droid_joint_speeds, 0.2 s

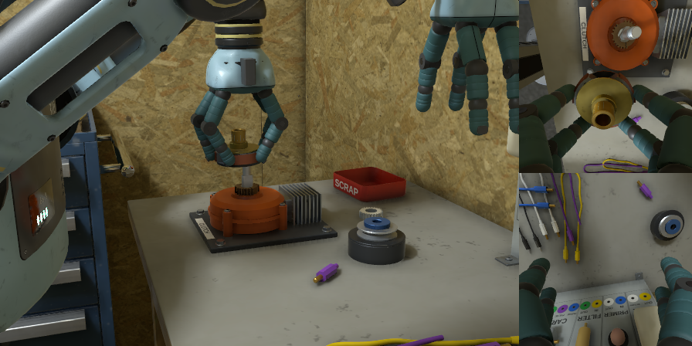R joints 132 -1 -128 43 -36 99 123, 545 -62 217, 0 0 -100, 0 100 0, 112, tips 19 -66 131, 19 66 131, -19 66 131, -19 -66 131. L joints 128 49 -97 124 -58 95 85, 338 142 136, 0 0 -100, 98 18 0, 55, tips 19 34 130, 19 -37 131, -19 -22 130, -19 21 130. Torso joints 560. Base. Camera 279 -624 313, 10 96 -26, 99 -11 -2

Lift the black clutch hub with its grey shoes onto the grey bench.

[0.00, 0.00, 0.00, 0.00, 0.00, 0.00, 0.00, 0.00, 0.000, 0.000, 0.000, 0.000, 0.000, 0.000, 0.000, 0.000, 0.000, 0.000, 0.000, 0.000, -0.17, -0.28, -0.16, 0.16, -0.23, -0.39, 0.30, 0.64, 0.000, 0.000, 0.000, 0.000, 0.000, 0.000, 0.005, 0.001, 0.002, 0.000, 0.000, 0.000, 0.000, 0.000, 0.000, 0.00]
